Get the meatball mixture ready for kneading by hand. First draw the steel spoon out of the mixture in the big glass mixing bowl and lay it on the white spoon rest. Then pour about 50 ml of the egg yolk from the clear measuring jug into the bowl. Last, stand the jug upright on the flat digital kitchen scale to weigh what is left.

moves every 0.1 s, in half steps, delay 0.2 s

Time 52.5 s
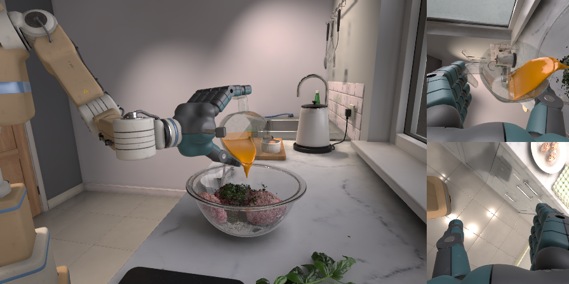C513 R333535269542590489535473410156t500404681i543593684m514593684r486593684l457593684e260512336 L510527404573504569503600491153t500599678i543420684m514420684r486420684l457420684e418520430

hold
hold
hold
hold
hold
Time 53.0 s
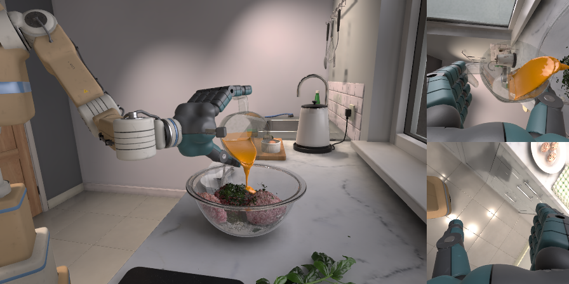C513 R334535269542590489535473410156t500404681i543593684m514593684r486593684l457593684e260512336 L511527404573504569503600491154t500601678i543421684m514421684r486421684l457421684e418519430

hold
hold
hold
hold
hold
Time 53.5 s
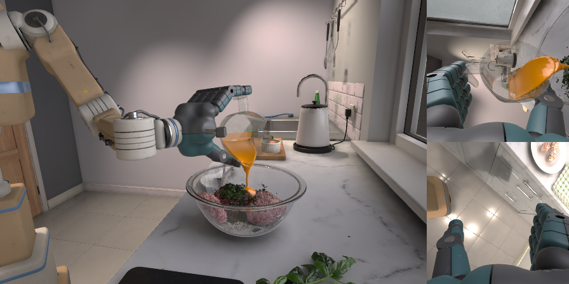C513 R334535269542590489535473410156t500404681i543593684m514593684r486593684l457593684e260512336 L511527404573504569503600491154t500601678i543421684m514421684r486421684l457421684e418519430

hold
hold
hold
hold
hold
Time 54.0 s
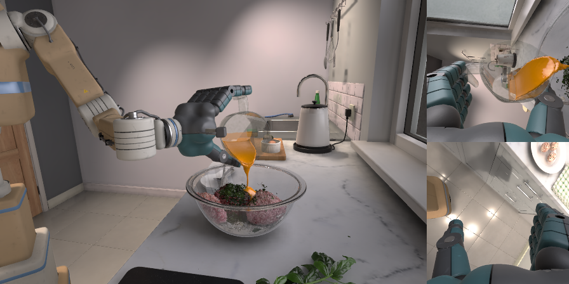C513 R334535269542590489535473410156t500404681i543593684m514593684r486593684l457593684e260512336 L511527404573504569503600491154t500601678i543421684m514421684r486421684l457421684e418519430

hold
hold
hold
hold
hold
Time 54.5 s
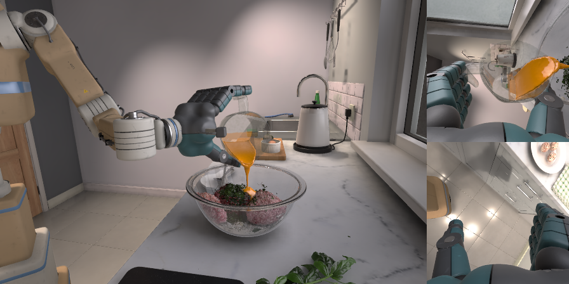C513 R334535269542590489535473410156t500404681i543593684m514593684r486593684l457593684e260512336 L511527404573504569503600491154t500601678i543421684m514421684r486421684l457421684e418519430

L495492506496500499500
L495488509488500498500
L494482516481500498500
L493478521474500497500
L495474525470500496500
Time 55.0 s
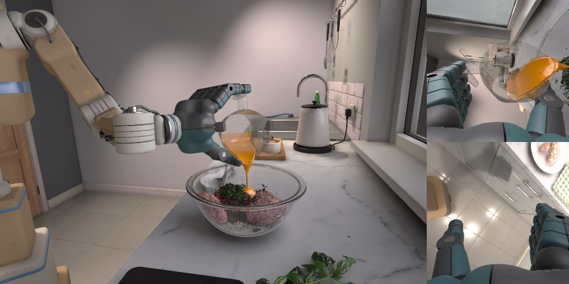C513 R334535269542590489535473410156t500404681i543593684m514593684r486593684l457593684e260512336 L510526405573508568503599485154t500601678i543421684m514421684r486421684l457421684e418520431

L495476525467498496500
L496482520467500496500
L497488516468502497500
L498494512473502498500
L498498512473502498500
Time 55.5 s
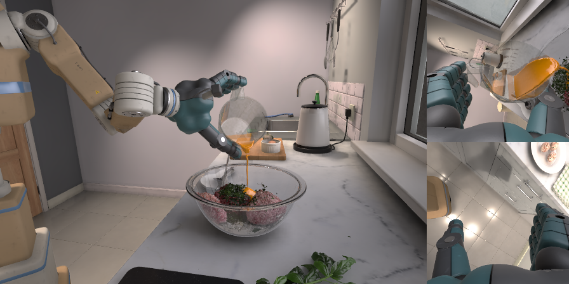C513 R333535269542590489535473410156t500404681i543593684m514593684r486593684l457593684e260512336 L510522411573527562505589456154t500601678i543421684m514421684r486421684l457421684e423520441

L498498512473504498500
L498498512474504497500
L498498512473502498500
L498500512473502498500
L501498511473504498500
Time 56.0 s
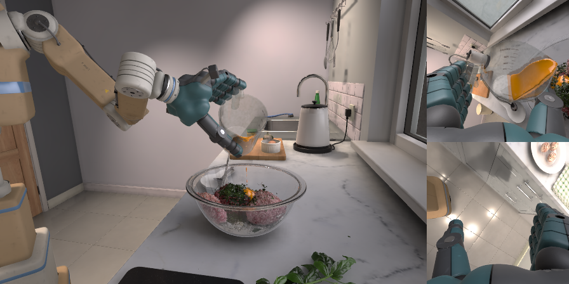C513 R334535269542590489535473410156t500404681i543593684m514593684r486593684l457593684e261512336 L511523414575542551504574433154t500601678i543421684m514421684r486421684l457421684e427519452

L501500511473504498500
L498498512473504498500
L497500510476504498500
L498498509483502499500
L498496506490500500500
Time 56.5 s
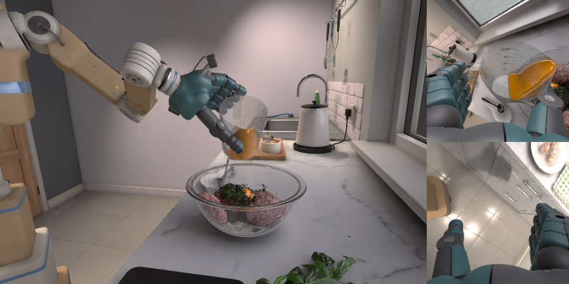C513 R334535269542590489535473410156t500404681i543593684m514593684r486593684l457593684e261512336 L512525416577553535502553416154t500601678i543421684m514421684r486421684l457421684e432515466

hold
L496496502497500500500
hold
hold
hold
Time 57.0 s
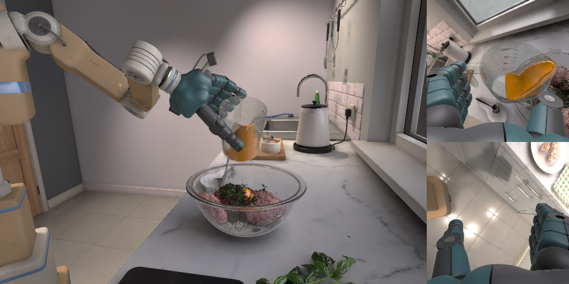C513 R334535269542590489535473410156t500404681i543593684m514593684r486593684l457593684e261512336 L512525417578555530501547412154t500601678i543421684m514421684r486421684l457421684e434512472

L492492488497504500500
L484492469492506501500
L473490442486512501500
L464490421479516503500
L460488407475518502500
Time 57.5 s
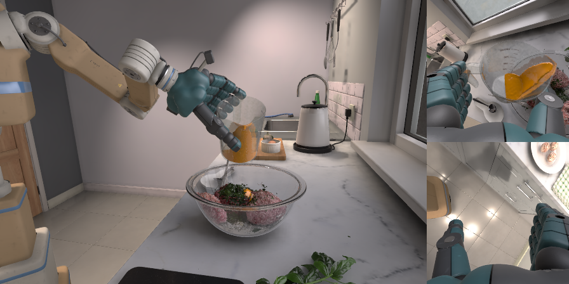C513 R334535269542590489535473410156t500404681i543593684m514593684r486593684l457593684e261512336 L510525412578557526498543410154t500601678i543421684m514421684r486421684l457421684e433513471

L459488404475518502500
L459490404473520504500
L459492404473520504500
L461496406476518504500
L463504407479516503500
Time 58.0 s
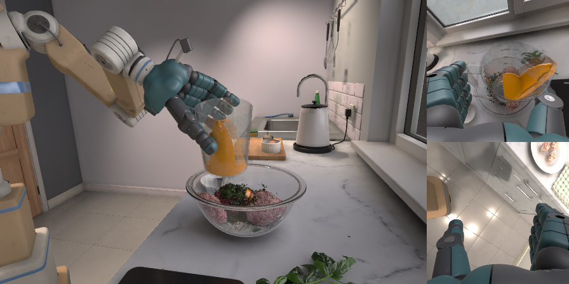C513 R333535269542590489535473410156t500404681i543593684m514593684r486593684l457593684e261512336 L500523385578563498481521404154t500601678i543421684m514421684r486421684l457421684e429518460

L466524410482512503500
L469542415487508503500
L474554419492506501500
L474560419493504499500
L474562422494504501500
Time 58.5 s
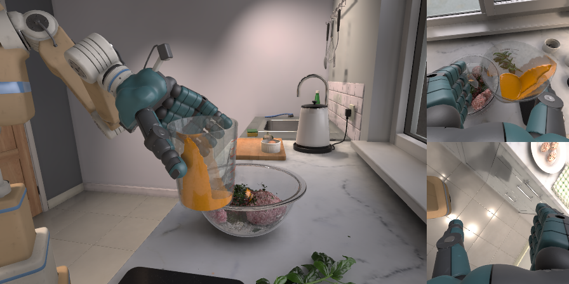C513 R333535269542590489535473410156t500404681i543593684m514593684r486593684l457593684e261512336 L491530359575564480470506405154t500601678i543421684m514421684r486421684l457421684e419524446

L474562422494504501500t500473511i500510502m500510502
L477562424494502501500
L479560431494502501500
L482550449
L489542470497502500500
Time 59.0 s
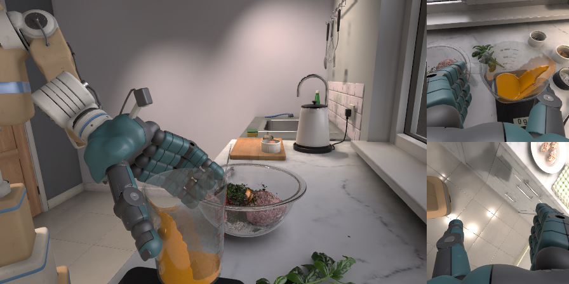C513 R333535269542590489535473410156t500404681i543593684m514593684r486593684l457593684e260512336 L484549336573563475467502406154t500600679i543420684m514420684r486420684l457420684e405528429

L496532489
L497528503
L499518507
L501510506
hold
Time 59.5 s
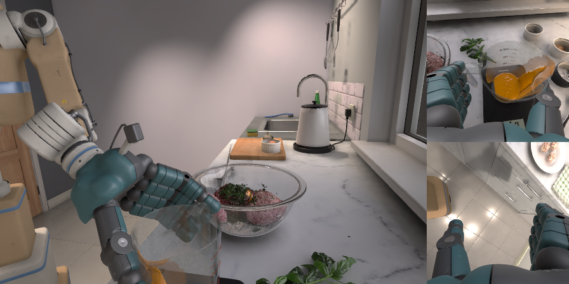C513 R333535269542590489535473410156t500404681i543593684m514593684r486593684l457593684e260512336 L482559329573563474466500406154t500599679i543419684m514419684r486419684l457419684e401527424

hold
hold
Lt500478508i500511502m500511502r500510502l500510502
Lt500490504i500505501m500505501r500505501l500505501
Lt500501500i500499500m500499500r500499500l500499500
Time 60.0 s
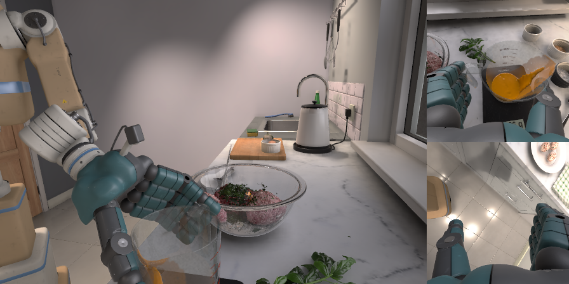C513 R333535268543590489535473410156t500404681i543593684m514593684r486593684l457593684e261512336 L482559329573562472466499406154t500599679i543419684m514419684r486419684l457419684e401527424

L499506507t500501499i500499500r500499500l500499500
Lt500501499i500498500m500498500r500498500l500498500
Lt500501499i500498500m500498500r500498500l500498500
Lt500503498i500496500m500496500r500496500l500496500
Lt500509494i500486498m500486498r500486498l500486498
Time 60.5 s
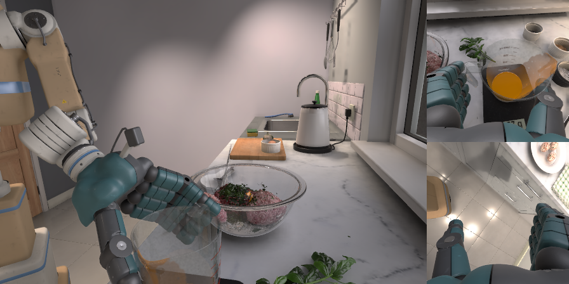C513 R333535268543590489535473410156t500404681i543593684m514593684r486593684l457593684e261512336 L482560330573563473466500406156t500601678i543417683m514417683r486417683l457417683e401527424

Lt500510493i500484496m500484496r500484496l500484496
Lt500506496
Lt500502499
Lt500498502
Lt500496503
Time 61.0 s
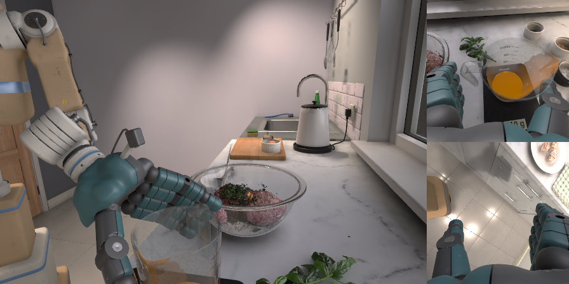C513 R333535269542590489535473410156t500404681i543593684m514593684r486593684l457593684e260512336 L482561330573563474466500406156t500609672i543401680m514401680r486401680l457401680e401528425

Lt500495504
hold
hold
hold
hold
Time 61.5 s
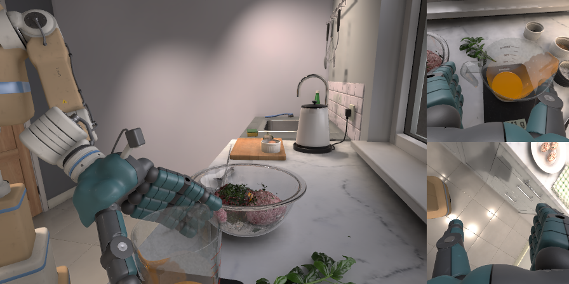C513 R333535269542590489535473410156t500404681i543593684m514593684r486593684l457593684e260512336 L482561330573563474466500406156t500606675i543400679m514400679r486400679l457400679e401527424

hold
L500498503t500498500
L502498504
L502498504
hold
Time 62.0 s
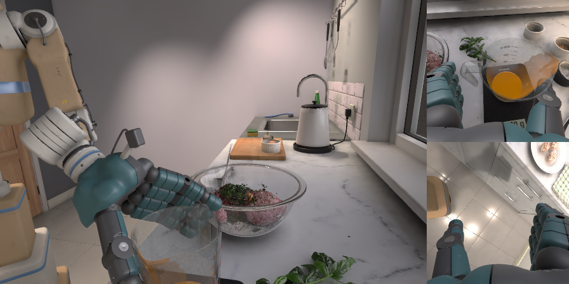C513 R333535269543590489535473410156t500404681i543593684m514593684r486593684l457593684e260512336 L482561330573563473466500406156t500604676i543400679m514400679r486400679l457400679e401527424

Lt500500499
Lt500501500
hold
L495494503t500509494i500491494m500491494r500491494l500491494
L491492505t500510493i500490493m500490493r500490493l500490493
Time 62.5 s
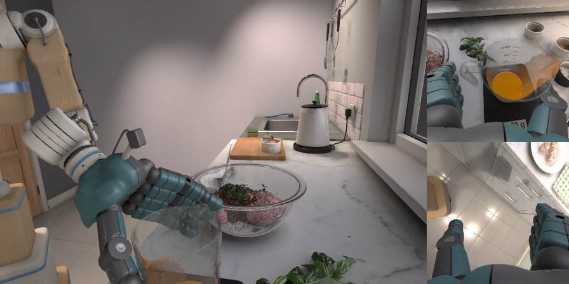C513 R333535269542590489535473410156t500404681i543593684m514593684r486593684l457593684e260512336 L482561330573563474466500406156t500603676i543400679m514400679r486400679l457400679e401527424

L481486508
L470478511
L462470515t500503498
L455464517
L450452516
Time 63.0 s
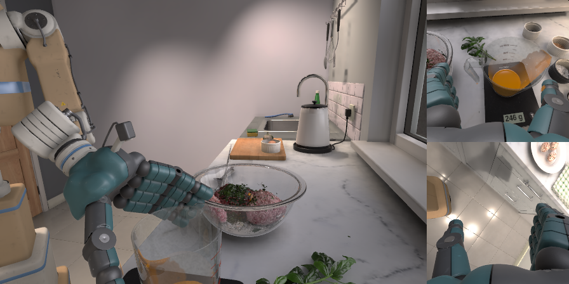C513 R333535269542590489535473410156t500404681i543593684m514593684r486593684l457593684e260512336 L477558332573563473466500406156t500612670i543390673m514390673r486390673l457390673e398529426

L445438520
L442428520
L444426521502500501500
L455438517
L470454511500500500500
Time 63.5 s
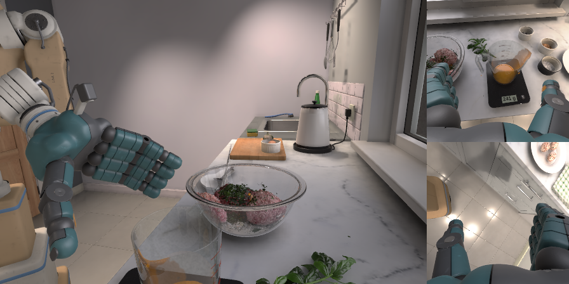C513 R333535269542590490535473410156t500404681i543593684m514593684r486593684l457593684e261512336 L463542337573563473466500406156t500613669i543390673m514390673r486390673l457390673e389533427

L484474507
hold
hold
hold
hold
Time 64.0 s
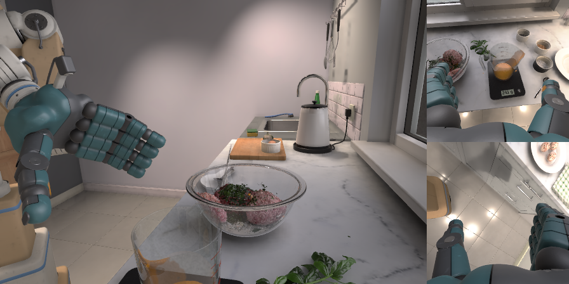C513 R333535268543590489535473410156t500404681i543593684m514593684r486593684l457593684e261512336 L457534339573563474466500406156t500613669i543390673m514390673r486390673l457390673e384533425

hold
hold
hold
hold
hold
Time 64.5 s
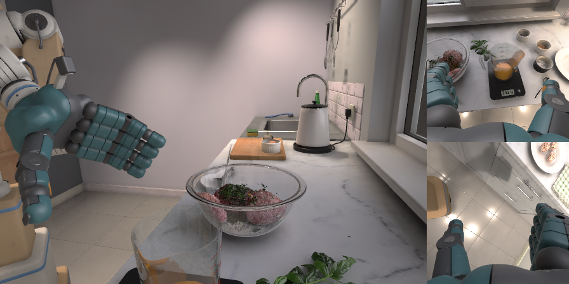C513 R333535268543590489535473410156t500404681i543593684m514593684r486593684l457593684e261512336 L457534339573563474466500406156t500613669i543390673m514390673r486390673l457390673e384533425

hold
hold
hold
hold
hold
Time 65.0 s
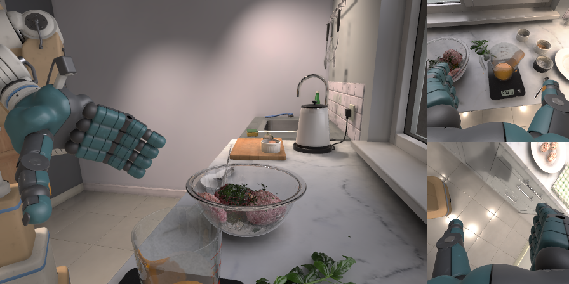C513 R333535268543590489535473410156t500404681i543593684m514593684r486593684l457593684e261512336 L457534339573563474466500406156t500613669i543390673m514390673r486390673l457390673e384533425

hold
hold
hold
hold
hold
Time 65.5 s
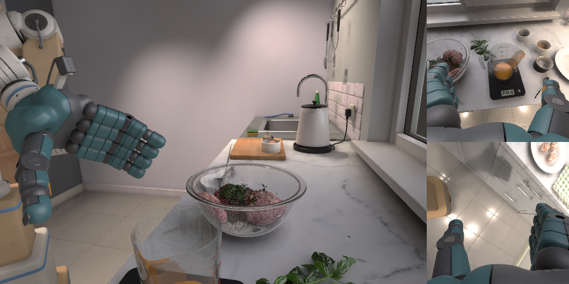C513 R333535268543590489535473410156t500404681i543593684m514593684r486593684l457593684e261512336 L457534339573563474466500406156t500613669i543390673m514390673r486390673l457390673e384533425

hold
hold
hold
hold
hold
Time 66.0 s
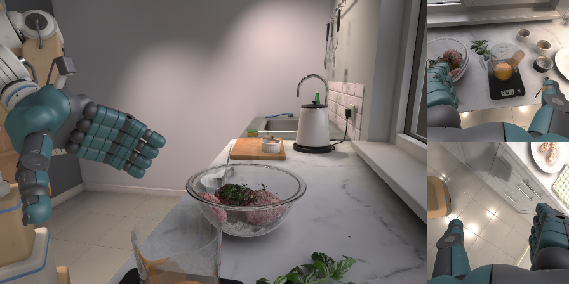C513 R333535268543590489535473410156t500404681i543593684m514593684r486593684l457593684e261512336 L457534339573563474466500406156t500613669i543390673m514390673r486390673l457390673e384533425

hold
hold
hold
hold
hold
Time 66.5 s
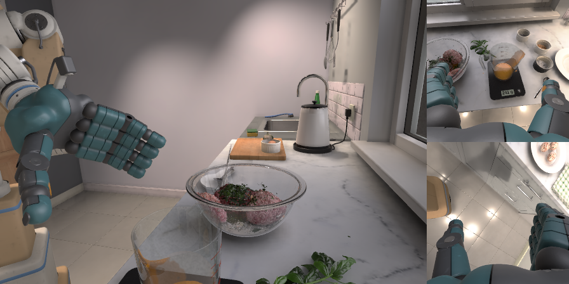C513 R333535268543590489535473410156t500404681i543593684m514593684r486593684l457593684e261512336 L457534339573563474466500406156t500613669i543390673m514390673r486390673l457390673e384533425

hold
hold
hold
hold
hold
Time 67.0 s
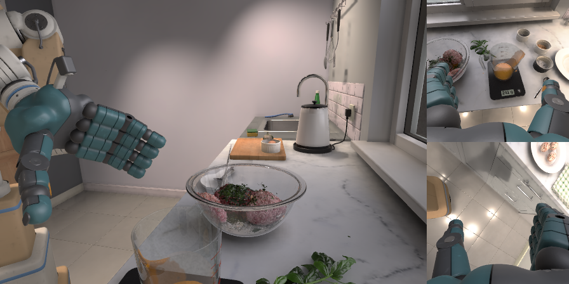C513 R333535268543590489535473410156t500404681i543593684m514593684r486593684l457593684e261512336 L457534339573563474466500406156t500613669i543390673m514390673r486390673l457390673e384533425

hold
hold
hold
hold
hold
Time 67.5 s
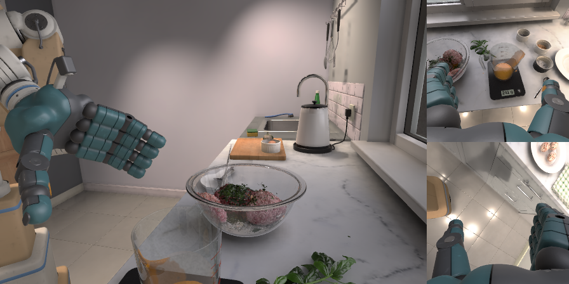C513 R333535268543590489535473410156t500404681i543593684m514593684r486593684l457593684e261512336 L457534339573563474466500406156t500613669i543390673m514390673r486390673l457390673e384533425

hold
hold
L508504499t500497502i500502502m500502502r500502502l500502502
L521516497i500501500m500501500r500501500l500501500
L542532490498502499500t500493504i500502501m500502501r500502501l500502501
